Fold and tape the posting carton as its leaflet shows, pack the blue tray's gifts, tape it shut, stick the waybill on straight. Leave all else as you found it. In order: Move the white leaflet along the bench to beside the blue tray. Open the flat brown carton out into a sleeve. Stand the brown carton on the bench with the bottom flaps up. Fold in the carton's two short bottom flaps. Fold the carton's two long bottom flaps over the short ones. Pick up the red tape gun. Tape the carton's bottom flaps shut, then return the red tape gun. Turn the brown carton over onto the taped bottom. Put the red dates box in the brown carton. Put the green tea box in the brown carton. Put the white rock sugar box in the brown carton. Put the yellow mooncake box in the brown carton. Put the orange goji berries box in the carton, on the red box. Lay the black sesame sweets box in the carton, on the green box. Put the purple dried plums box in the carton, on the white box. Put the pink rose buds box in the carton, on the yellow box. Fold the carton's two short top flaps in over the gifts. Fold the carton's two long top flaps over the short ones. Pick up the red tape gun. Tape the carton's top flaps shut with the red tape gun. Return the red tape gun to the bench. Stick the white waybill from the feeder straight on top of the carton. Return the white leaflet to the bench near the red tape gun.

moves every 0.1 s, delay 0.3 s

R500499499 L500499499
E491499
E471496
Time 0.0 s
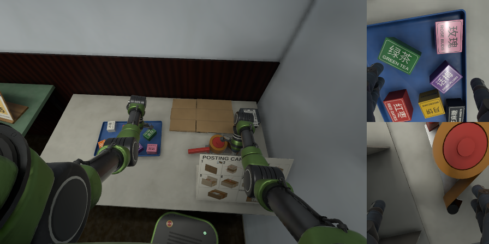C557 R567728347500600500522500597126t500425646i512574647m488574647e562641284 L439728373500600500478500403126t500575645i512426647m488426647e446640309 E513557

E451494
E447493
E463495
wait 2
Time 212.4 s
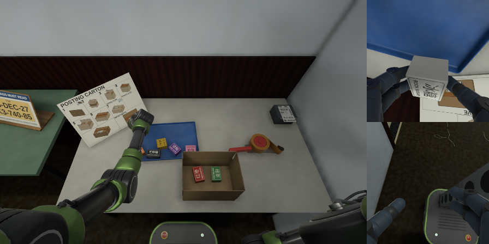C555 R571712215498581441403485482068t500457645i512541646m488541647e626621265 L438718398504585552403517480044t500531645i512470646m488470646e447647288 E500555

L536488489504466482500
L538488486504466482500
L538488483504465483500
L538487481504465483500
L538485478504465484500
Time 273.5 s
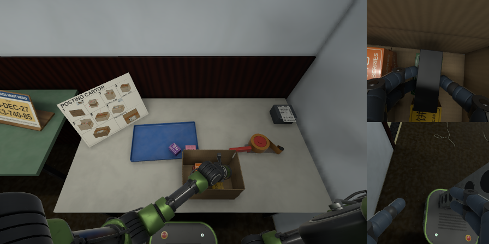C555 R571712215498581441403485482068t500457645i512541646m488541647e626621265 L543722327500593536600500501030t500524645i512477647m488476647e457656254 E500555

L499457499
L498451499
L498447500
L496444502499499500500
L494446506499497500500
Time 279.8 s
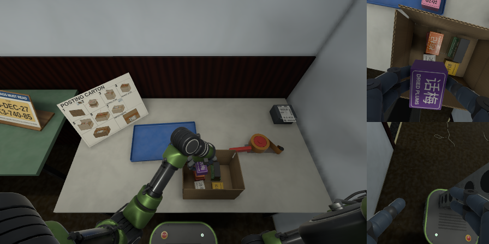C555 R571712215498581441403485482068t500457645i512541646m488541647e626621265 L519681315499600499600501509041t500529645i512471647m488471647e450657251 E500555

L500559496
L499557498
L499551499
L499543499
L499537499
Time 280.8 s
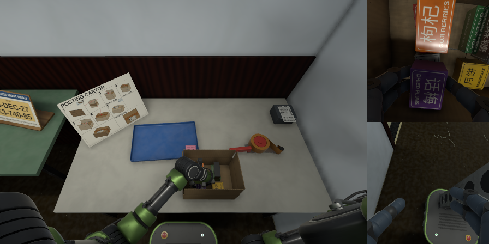C555 R571712215498581442403485482068t500457645i512541646m488541647e626621265 L521720309500600500600500501041t500529645i512471647m488471647e445658245 E500555

hold
hold
L499500500t500493498i500507498m500506498
Lt500498500i500502500m500502500
Lt500501500i500499500m500499500
L499498499t500502500i500498500m500498500
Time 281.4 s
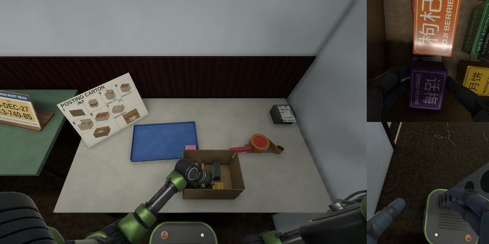C555 R571712215498581441403485482068t500457645i512541646m488541647e626621265 L521724309500600500600500501041t500529645i512471647m488471647e445658245 E500555

Lt500503500i500497500m500496500
L499495499t500504500i500496500m500496500
L499485499t500511500i500489500m500489500
L499472499t500519500i500481500m500482500
L499461499t500517500i500483499m500483499
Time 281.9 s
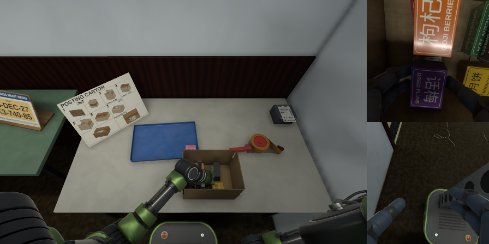C555 R571712215498581441403485482068t500457645i512541646m488541647e626621265 L521723309500600500600500501049t500533645i512468647m488467647e445658245 E500555

L499454499i500489499m500489499
L499448499
L499443500m500498500
L499442502499500500500
L499444507
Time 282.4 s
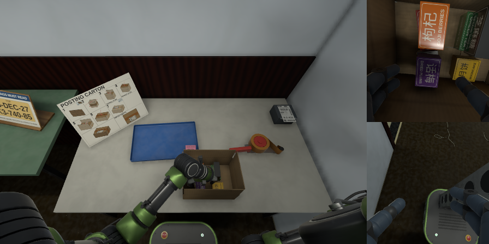C555 R571712215498581441403485482068t500457645i512541646m488541647e626621265 L521709309500600500600500501086t500552646i512449647m488449646e445658245 E500555

L500453516498501499500
L499464525497501499500
L496473541498503500500
L491479554500504501500
L485485563503504501500
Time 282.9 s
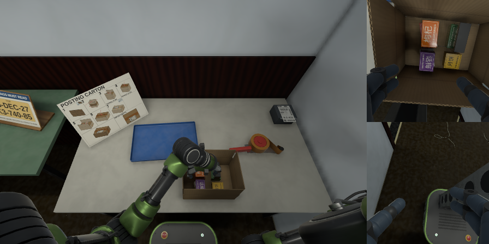C555 R571712215498581442403485482068t500457645i512541646m488541647e626621265 L521684315501600499600499500087t500553645i512449646m488448647e451657252 E500555

L481493565504503501500
L480507563505502500500
L481521559504500499500
L484537551502497497500
L488550542500495496500
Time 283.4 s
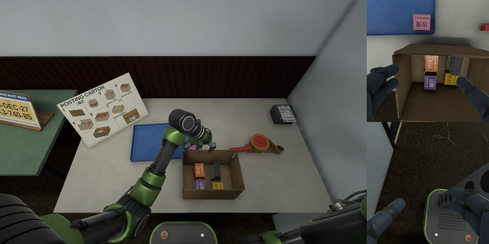C555 R571712215498581441403485482068t500457645i512541646m488541647e626621265 L515679341500600501600500495088t500553645i512449646m488448647e458653270 E500555

L492560531498494496500
L496564522498495498500
L498559514499497502500
L500548507501500504500
L501530502502501504500
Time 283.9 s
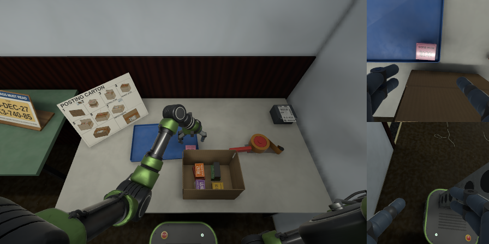C555 R571712215498581442403485482068t500457645i512541646m488541647e626621265 L510698359505600500600495501088t500553645i512448646m488448647e458650278 E500555

hold
L499503499
hold
hold
L499514501t500495500i500506500m500505500
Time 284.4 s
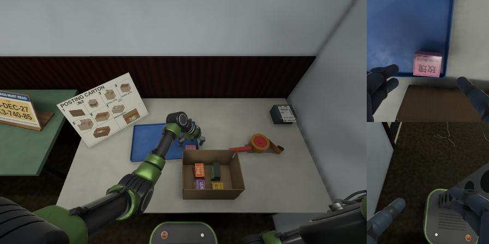C555 R571712215498581441403485482068t500457645i512541646m488541647e626621265 L510714362500600500600500501088t500553645i512448646m488448647e460648282 E500555

L499527503
L499535503t500495500m500505500
L499532503t500495500i500505500m500505500
L499529501t500495500i500505500m500505500
L499524500t500495500i500505500m500505500
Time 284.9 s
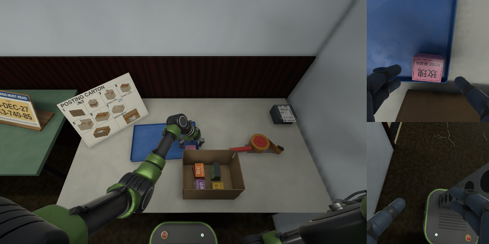C555 R571712215498581441403485482068t500457645i512541646m488541647e626621265 L510720363500600500600500501079t500549645i512453646m488452646e460648283 E500555

L499516499t500495500i500505500m500505500
Lt500495500i500505500m500505500
Lt500495500i500505500m500505500
Lt500495500i500505500m500505500
Lt500495500i500505500m500505500
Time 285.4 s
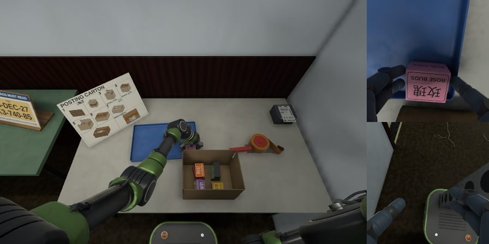C555 R571712215498581441403485482068t500457645i512541646m488541647e626621265 L510731364500600500600500501066t500542645i512460646m488458646e462645288 E500555

Lt500495500i500505500m500505500
Lt500501500i500499500m500501500
Lt500496500i500502500m500502500
Lt500492499i500505499m500505499
L500497499t500488498i500508499m500507499
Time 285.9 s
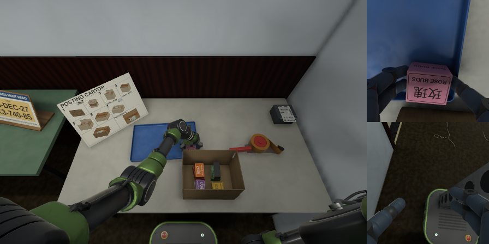C555 R571712215498581441403485482068t500457645i512541646m488541647e626621264 L510731364500600501600500501058t500539645i512464647m488464647e462645288 E500555

L500485499t500490498i500508499m500508499
L500471499t500490499i500509499m500509499
L501462498499500500500
L503460496498500500500
L508461495497500500500
L514462492496501500500
L521456490496502500500
